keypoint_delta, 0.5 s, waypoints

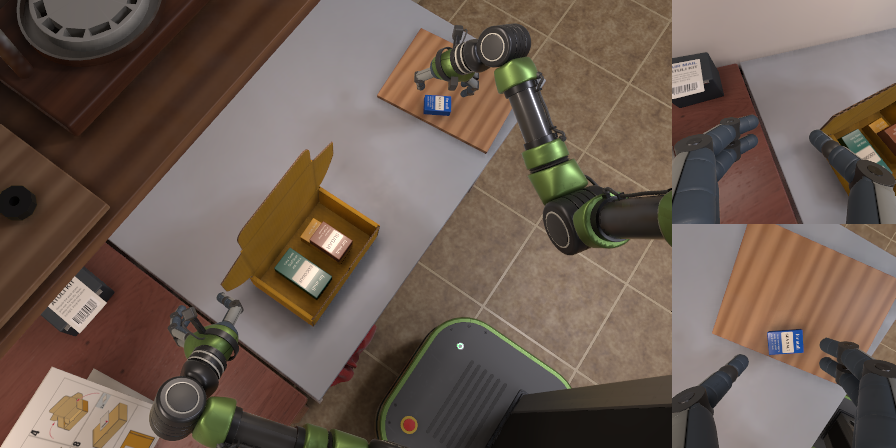R 239 1130 694, 1 98 20, 100 0 -6, 78, tips 0 -48 146, 12 47 147, -12 47 147. L -239 1067 192, -31 69 66, 90 0 44, 55, tips 0 37 145, 12 -36 147, -12 -36 146. Base. Camera 1994, 0 95 31, 100 0 0

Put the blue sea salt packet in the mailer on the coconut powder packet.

R502500504502500503502499498t500500500i500500500m500500500 L500500500504500502496500498t500500500i500500500m500500501 B500500500
